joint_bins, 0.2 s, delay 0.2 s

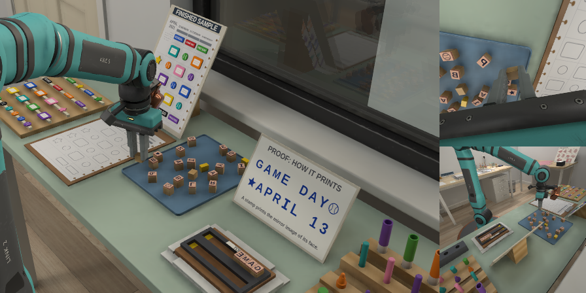R joints -13 -3 121 0 62 6, 570 119 797, 0 1 -100, -11 99 1, 19. Camera -314 -647 1536, 72 44 -53, 53 -85 2

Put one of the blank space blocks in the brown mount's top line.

140 120 133 127 131 155 0
